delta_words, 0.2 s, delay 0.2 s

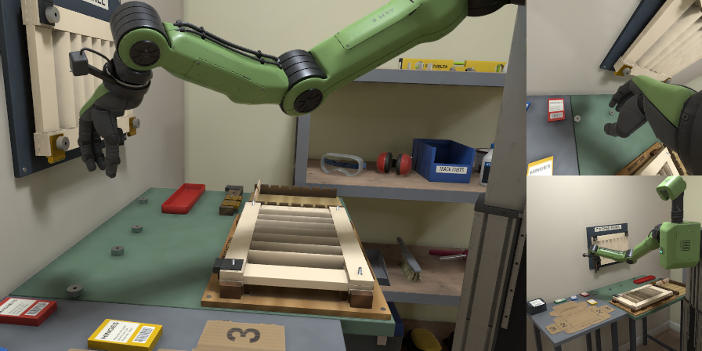R -249 142 624, 0 100 5, -71 -4 70, 34, tips 15 22 124, 24 71 125, 6 71 125, -10 40 66. Base. Camera 364, 1 23 97, 100 -4 0

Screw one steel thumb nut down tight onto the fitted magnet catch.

R right 1 down 43 away 1 tipaway 0 close 1t500499500i500500500m500499500r500500500 B500500500
